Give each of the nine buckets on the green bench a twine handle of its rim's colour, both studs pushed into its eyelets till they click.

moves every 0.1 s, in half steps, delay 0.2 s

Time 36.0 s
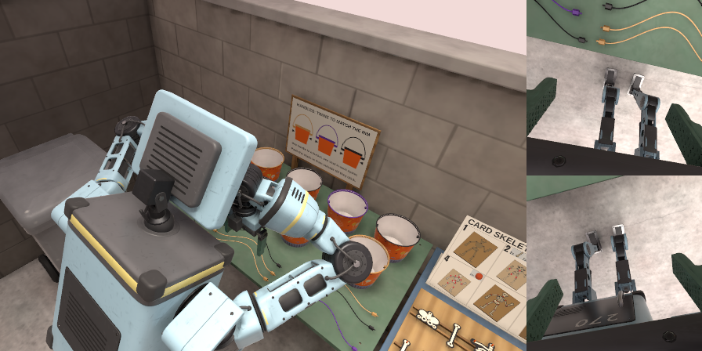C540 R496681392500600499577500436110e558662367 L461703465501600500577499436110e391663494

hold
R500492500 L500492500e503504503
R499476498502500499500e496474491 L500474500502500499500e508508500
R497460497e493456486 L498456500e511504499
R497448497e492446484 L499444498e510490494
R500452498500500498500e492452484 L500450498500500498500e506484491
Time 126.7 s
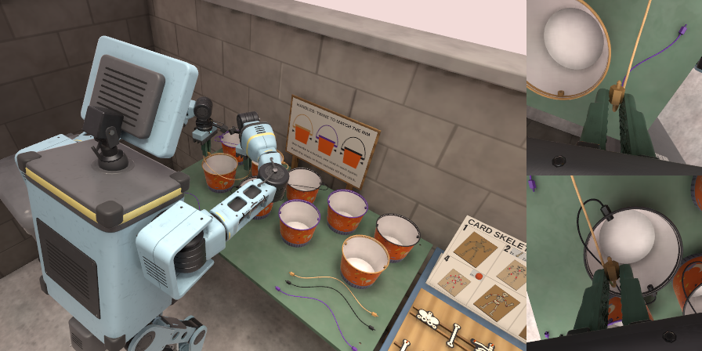C540 R492710511500600500545500589012e514665439 L448711534500600500456500410013e372666522

B540513539
B529509529
L500496492 B513504513
hold
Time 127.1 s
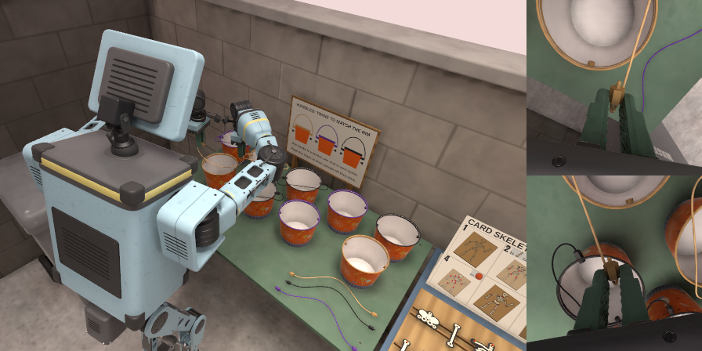C540 R483711537500600499535501594012e513665465 L437712554500600500465500406013e363666534

hold
hold
L500504506
hold
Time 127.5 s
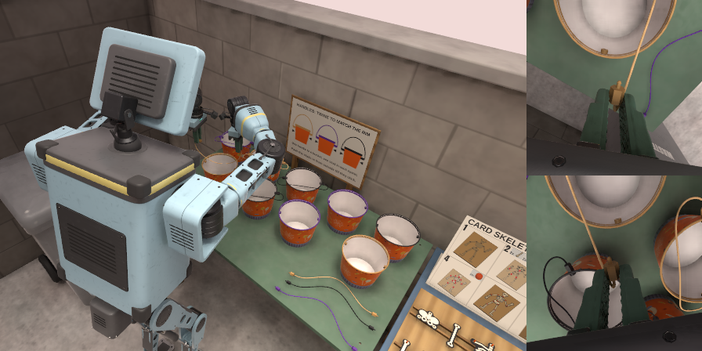C540 R481710540500600500533500594012e512665471 L435711556500600500467500405013e361666536

hold
hold
hold
hold
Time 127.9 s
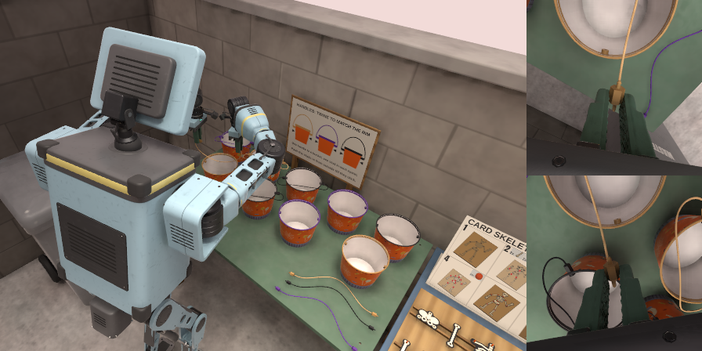C540 R481710541500600500533500594012e512665471 L435711557500600500467500405013e361666536

hold
hold
hold
hold
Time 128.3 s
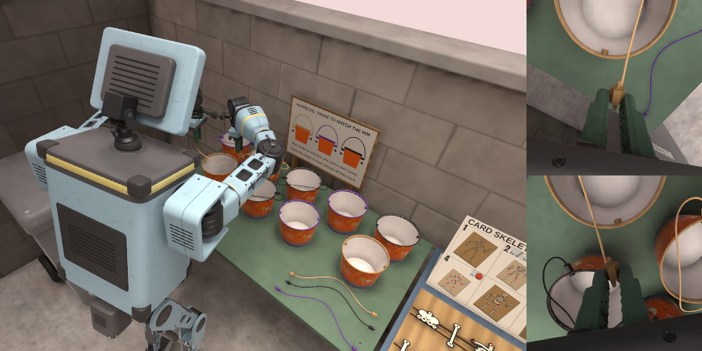C540 R481711541500600500533500594012e512665471 L435712557500600500467500405013e361666536

hold
hold
hold
hold
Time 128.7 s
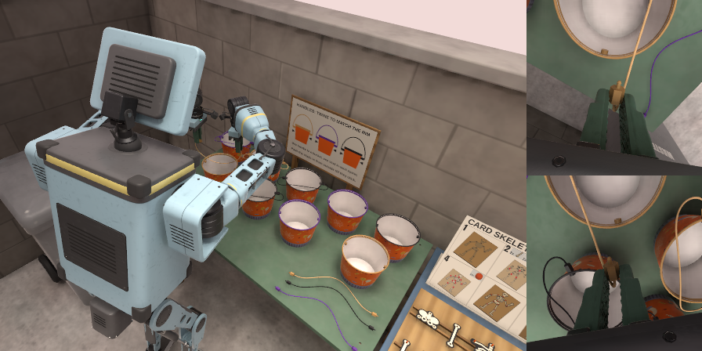C540 R481711541500600500533500594012e512665471 L435712557500600500467500405013e361666536

hold
hold
R502520500 L497520503
R506542501 L492542508
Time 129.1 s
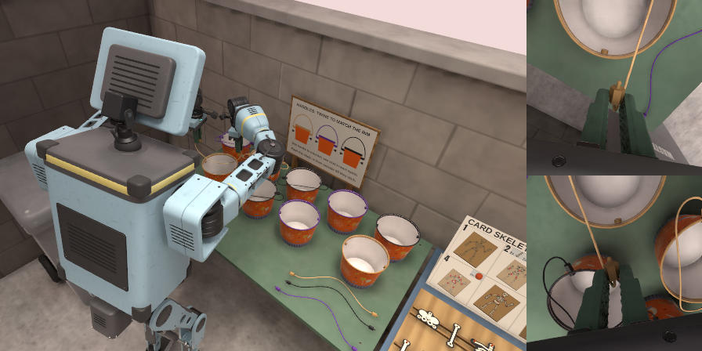C540 R481711541500600500533500594012e512665471 L435712557500600500467500405013e361666536

R510566500 L488566514
R512580501 L488576516
R510584502 L488582514
R505578503 L491578510
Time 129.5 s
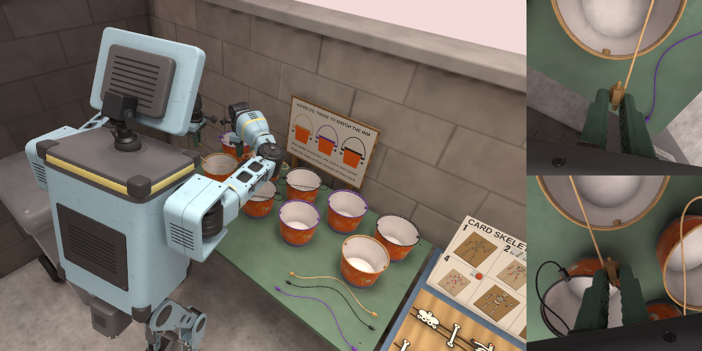C540 R482719541500600500533500594012e513669470 L433720558500600500467500406013e360670536

R501568504 L496566507
R499558504 L501554504e505520495
R499542504 L504542501e505512497
R500528502 L502530499
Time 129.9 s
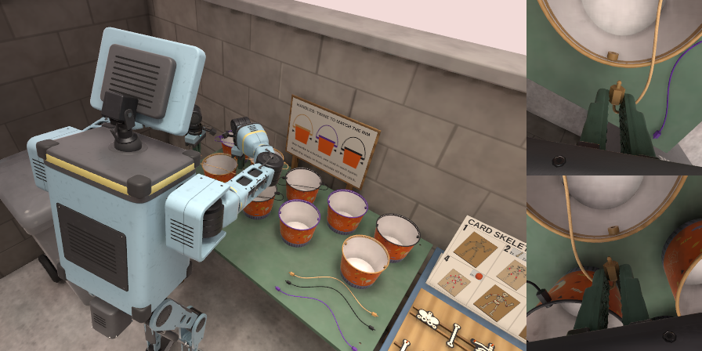C540 R484736541500600500533500594012e512678470 L431736561500600500467500406013e359679535

R500516502 L500516498
hold
hold
hold
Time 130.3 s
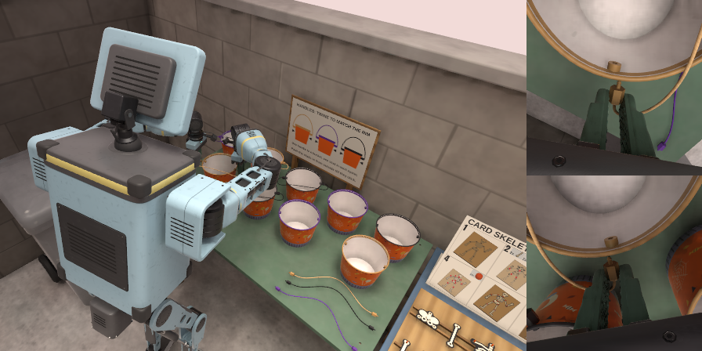C540 R484743542500600500533500594012e510681470 L432743561500600500467500406013e360681534

R499500504500498500500 L504500507500498500500
R498500510 L507500512
R493500511 L511500507
R490500506 L511500499
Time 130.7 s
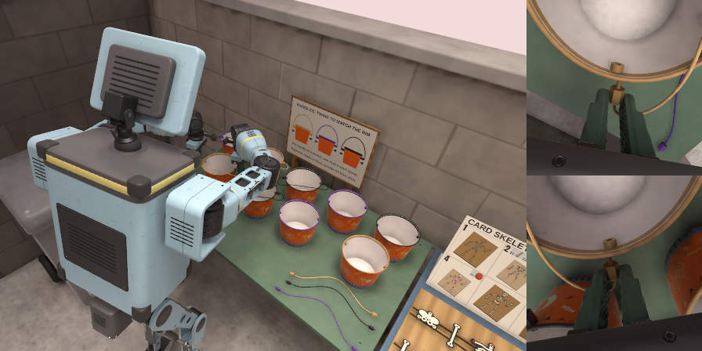C540 R483743543500600500532500595012e509681471 L432743562500600500468500405013e361681534

R493502502 L507500498
R496504501 L502502499
L502504499
R496502501 L504504499
